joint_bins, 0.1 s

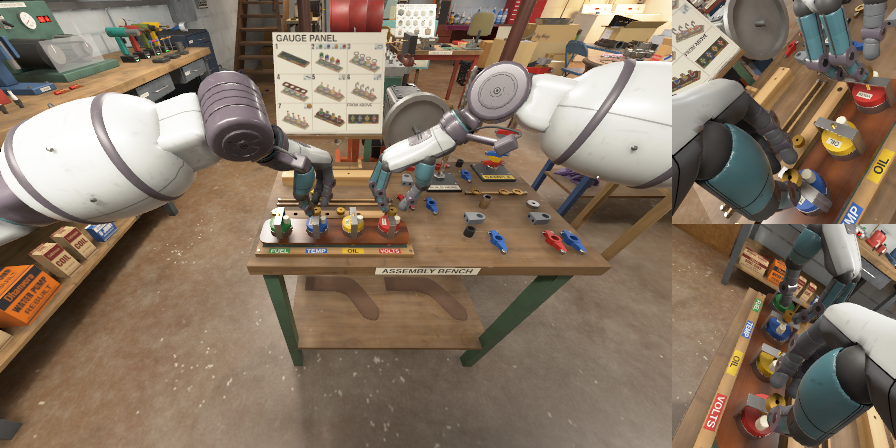R joints 126 56 -86 109 112 -59 -34, 688 -129 118, 1 6 -100, 14 99 6, 19, tips 21 38 153, 34 77 155, 9 77 155. L joints 112 47 -70 124 60 -75 45, 686 47 117, 4 -3 -100, -86 51 -5, 19, tips 21 -39 153, 33 -78 155, 9 -78 155. Torso joints 276. Base. Head 0 43. Camera 262 0 450, 73 0 -68, 0 -100 0

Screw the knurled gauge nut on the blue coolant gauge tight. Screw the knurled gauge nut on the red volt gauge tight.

125 119 132 114 142 104 91 41 128 128 128 128 128 128 128 128 128 130 119 125 130 114 99 166 41 128 128 128 128 128 128 128 128 128 128 128 128 128 128 128
